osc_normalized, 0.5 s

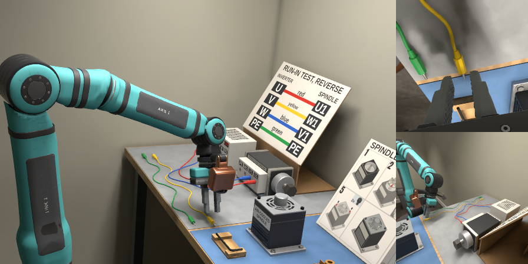R 499 -19 845, -3 -34 -94, 100 -8 0, 22. Camera -230 -1234 1538, 45 83 -31, 89 -45 8

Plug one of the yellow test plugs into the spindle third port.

[-0.002, 0.003, -0.124, -0.002, 0.005, 0.013, 0.59]
